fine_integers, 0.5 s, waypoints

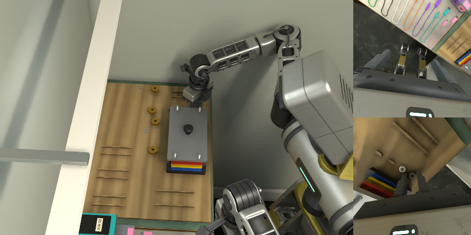R 194 -528 849, -1 0 -100, -87 -50 0, 25. L 347 74 1076, 0 0 -100, 0 -100 0, 110. Base. Camera 655 486 2103, -23 -60 -76, -95 31 4
19372,-52758,84901,27176,-15722,-94,2546,34667,7444,107574,31412,-9,-3,11000,0,0,0

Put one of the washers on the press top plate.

19356,-52769,84852,27179,-15714,-80,46,34663,7456,107575,31412,-8,-4,11000,-3,-2,4
